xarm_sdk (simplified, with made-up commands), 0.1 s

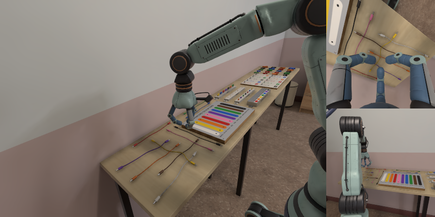R 410 131 145, 0 0 -100, 0 100 0, 25, tips 0 -20 132, 18 10 132, -18 10 132. Base. Camera 53 584 495, 66 -62 -42, -72 -69 -9
arm.set_servo_cartesian([409.6, 131.4, 145.1, 179.9, -0.1, -180.0])
arm.set_gripper_position(149)
arm.move_thumb(0.0, -20.2, 132.4)
arm.move_index(17.8, 10.3, 132.5)
arm.move_middle(-17.8, 10.3, 132.5)
base.move(0.0, 0.0, 0.0)

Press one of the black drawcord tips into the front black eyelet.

arm.set_servo_cartesian([440.7, 107.3, 134.0, 180.0, 0.0, -180.0])
arm.set_gripper_position(151)
arm.move_thumb(0.0, -20.3, 132.4)
arm.move_index(17.5, 10.2, 132.7)
arm.move_middle(-17.5, 10.2, 132.7)
base.move(0.0, 0.1, 0.0)
